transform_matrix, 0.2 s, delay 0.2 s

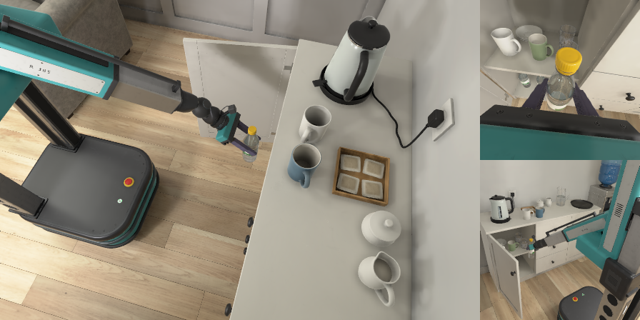R 758 232 566, 76 0 -65, 0 -100 0, 59. Camera 840 -374 1612, -10 45 -89, 97 26 2
matrix: 0.646 0.003 0.763 0.758 0.002 -1.000 0.003 0.232 0.763 0.000 -0.646 0.566; gripper: 0.059

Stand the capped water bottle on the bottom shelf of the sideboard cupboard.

matrix: 0.646 0.003 0.763 0.758 0.002 -1.000 0.003 0.232 0.763 0.000 -0.646 0.543; gripper: 0.054
